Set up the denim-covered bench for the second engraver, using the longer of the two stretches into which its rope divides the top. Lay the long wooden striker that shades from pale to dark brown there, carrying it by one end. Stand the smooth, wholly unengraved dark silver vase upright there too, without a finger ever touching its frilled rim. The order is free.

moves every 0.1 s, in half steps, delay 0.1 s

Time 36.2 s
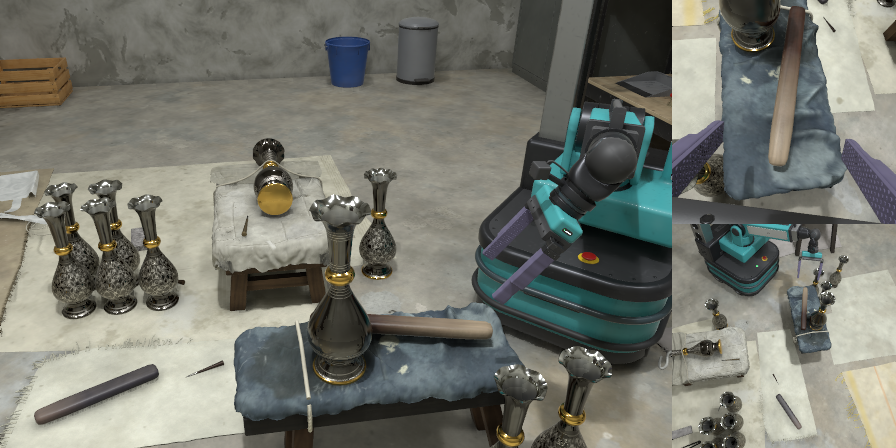C529 R571649466444583506510500600128e620597485

hold
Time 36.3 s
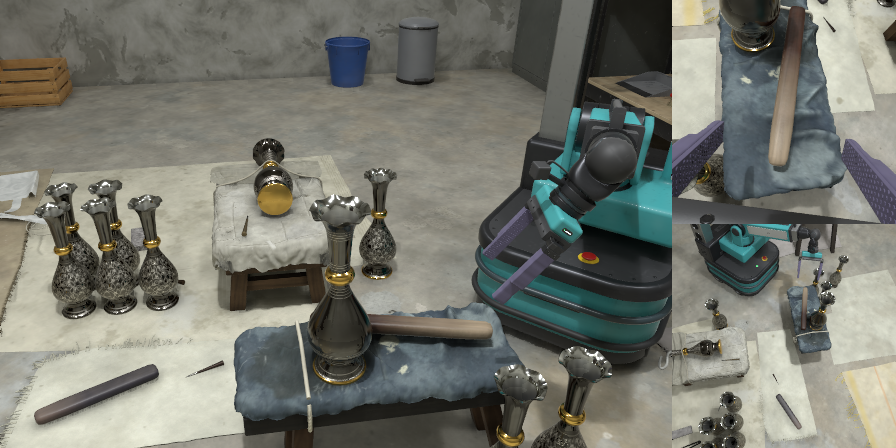C529 R571649466444583506510500600128e620597485

done
